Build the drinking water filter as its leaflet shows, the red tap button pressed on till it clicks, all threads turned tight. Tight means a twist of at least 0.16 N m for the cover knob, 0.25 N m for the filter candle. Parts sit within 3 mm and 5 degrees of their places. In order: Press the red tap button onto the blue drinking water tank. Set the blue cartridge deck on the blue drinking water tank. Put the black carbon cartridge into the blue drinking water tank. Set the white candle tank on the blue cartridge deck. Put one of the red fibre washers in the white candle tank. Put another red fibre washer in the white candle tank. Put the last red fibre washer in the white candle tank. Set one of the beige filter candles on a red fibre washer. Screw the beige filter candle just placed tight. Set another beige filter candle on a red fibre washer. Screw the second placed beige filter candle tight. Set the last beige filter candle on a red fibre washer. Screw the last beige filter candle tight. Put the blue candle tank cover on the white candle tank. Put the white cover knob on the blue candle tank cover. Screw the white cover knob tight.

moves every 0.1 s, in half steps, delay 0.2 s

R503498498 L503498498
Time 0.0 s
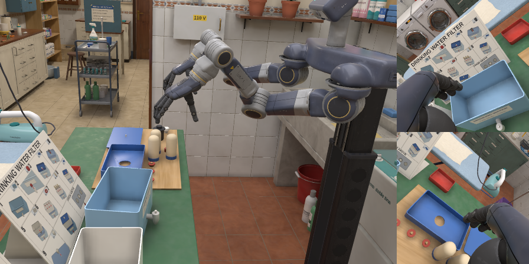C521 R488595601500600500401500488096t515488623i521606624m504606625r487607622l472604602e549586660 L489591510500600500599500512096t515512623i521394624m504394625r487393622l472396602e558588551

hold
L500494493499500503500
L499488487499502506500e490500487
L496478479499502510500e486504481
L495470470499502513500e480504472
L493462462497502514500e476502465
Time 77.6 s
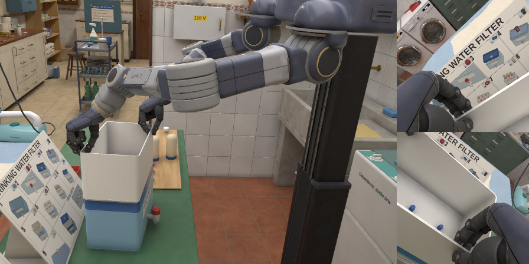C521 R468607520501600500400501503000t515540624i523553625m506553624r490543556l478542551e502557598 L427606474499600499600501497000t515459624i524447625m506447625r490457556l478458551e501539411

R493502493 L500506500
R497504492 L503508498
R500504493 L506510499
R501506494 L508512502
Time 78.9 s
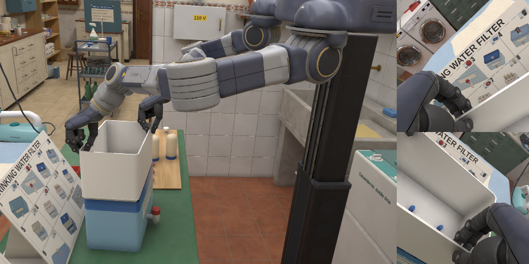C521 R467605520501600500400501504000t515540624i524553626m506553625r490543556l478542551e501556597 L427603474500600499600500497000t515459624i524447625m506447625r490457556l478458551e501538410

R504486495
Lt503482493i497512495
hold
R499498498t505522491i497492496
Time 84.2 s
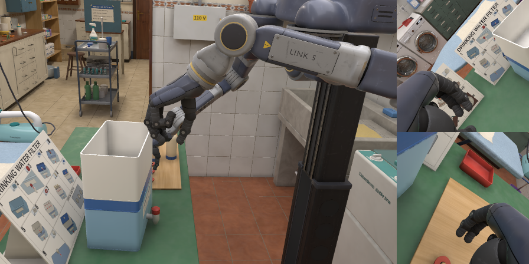C521 R459665565500600499400500504042t515518624i524575625m506575626r490540566l479539560e543579607 L490566412500600501597500474020t515470624i524435626m506435626r490460566l479461559e587526376

hold
hold
hold
L503500501
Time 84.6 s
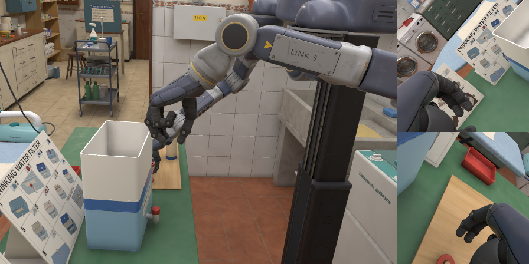C521 R459667565500600500400500504042t515518624i524575625m506575626r490540566l479539560e543580606 L491566412500600501597500474020t515470624i524435626m506435626r490460566l479461559e587526376

R507504503
R513516506
R514528508502500499500
R511538507
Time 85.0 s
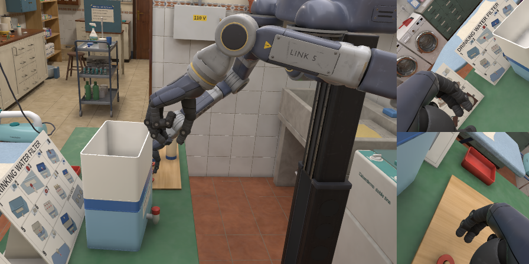C521 R460668565500600500400500504042t515518624i524575625m506575626r490540566l479539560e543580606 L490566412500600501597500474020t515470624i524435626m506435626r490460566l479461559e587526376

R509538504500498500500t501503500i500499500m500498499
R506528501t501508499i500497500m500496499r500501498l500500498
R503516501t500502500i500499500m500498500r500501500l500500499
Rt500505499i500497499m500497499r500500499l500500499
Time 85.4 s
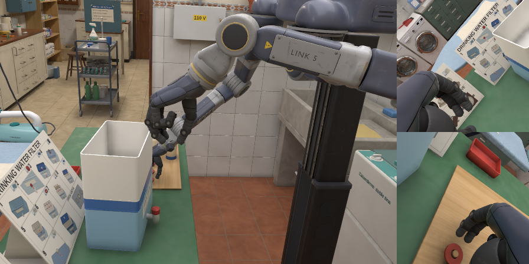C521 R462675567500600500400500503041t515519624i524575625m506574625r490540566l479539560e545584603 L491566412500600501597500474020t515470624i524435626m506435626r490460566l479461559e587526376

Rt500498500i500499500m500501500r500500501l500500501
Rt500502500i500497500m500497500
Rt500508501i500490501m500490501
Rt500502500i499500500m500499500
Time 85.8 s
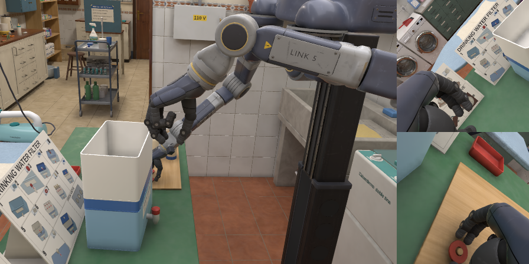C521 R462677567500600500400500503033t515524624i524572625m506571625r490540565l479539559e545585602 L491566412500600501597500474020t515470624i524435626m506435626r490460566l479461559e587526376

Rt500507499i500498499m500498499r500500498l500500498
Rt500507498r500500497l501500497
Rt500507498i500496499m500496499
R501500502r500500497l501501497
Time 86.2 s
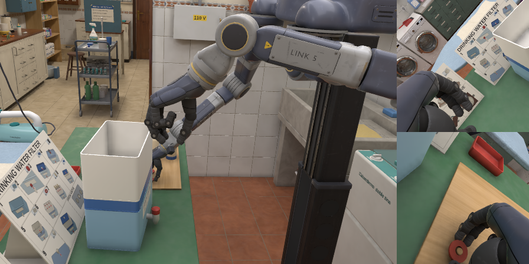C521 R462677567500600500400500503028t515526625i523568625m506568625r490541566l479539559e545585602 L491566412500600501597500474020t515470624i524435626m506435626r490460566l479461559e587526376

Rr500500497
Rl500500498
Rr500500497l500500498
R501492502
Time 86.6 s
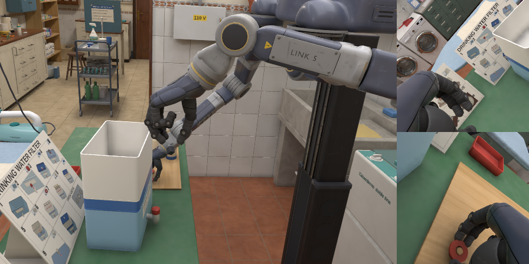C521 R462677567500600500400500503025t515527624i524567625m506567625r490541561l479540555e545585602 L491566412500600501597500474020t515470624i524435626m506435626r490460566l479461559e587526376

R501480502e494486513
R501462502r499501499l500501499e493476523
R502444499500498500500
R502424499500496500500
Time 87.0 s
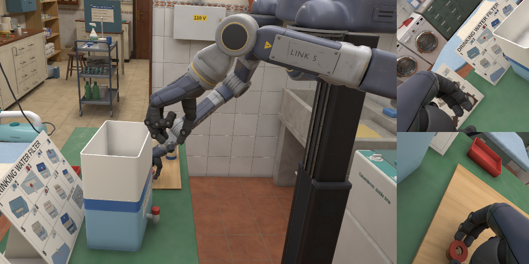C521 R462674567500600500400500503025t515527624i524567625m506567625r491540558l479540553e545583603 L491566412500600501597500474020t515470624i524435626m506435626r490460566l479461559e587526376

R503408501500494500500t501507499r500501499
R503400501500492500500
R502396499499492498500e482426547
R500394500499492498500e478418544
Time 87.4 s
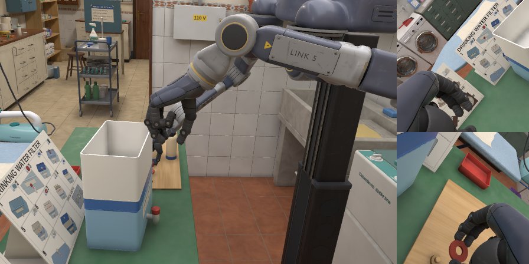C521 R462657567500600500400500500025t515527624i524567625m506567625r490542558l479541552e545574611 L491566412500600501597500474020t515470624i524435626m506435626r490460566l479461559e587526376

R500392500500492500500e481416538
R502392499500492500500e485414533
R503392501500490500500e485410526
R503394501499490498500e489406521
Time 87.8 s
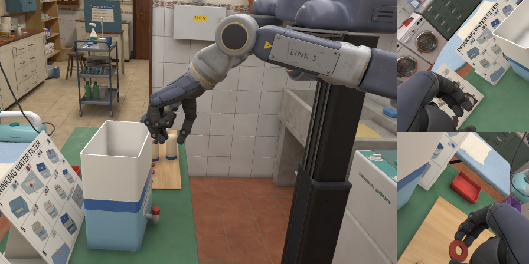C521 R462633567500600500400500494025t516527624i524567625m506567625r490542557l479541552e541558621 L491566412500600501597500474020t515470624i524435626m506435626r490460566l479461559e587526376

R502394499499492498500e493406516
R500394500500492500500e494400509
R500394500500492500500
R501396497500492500500
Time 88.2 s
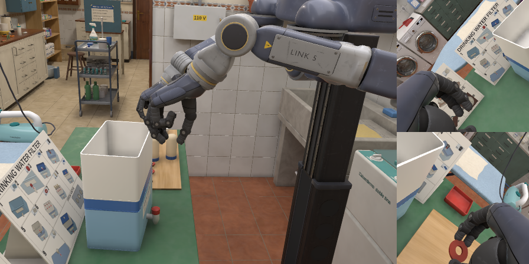C521 R462612567500600500401500488025t516527624i524567625m506567625r490542557l479541552e540537626 L491566412500600501597500474020t515470624i524435626m506435626r490460566l479461559e587526376

R501406490500492500500
R498436471499492498500e484450489
R493468450499492498500e458476486
R485502427498490501500e433508483
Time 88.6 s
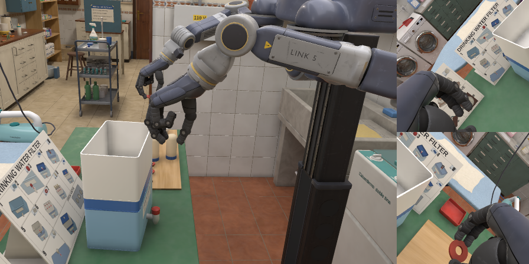C521 R461588565500600501402500481025t516527624i524567625m506567625r490542557l479541552e541518625 L491566412500600501597500474020t515470624i524435626m506435626r490460566l479461559e587526376

R483526412498492501500e410530473
R481536406500492500500e403540466
R482538403500492500500e401542455
R483538402500492500500e406542448
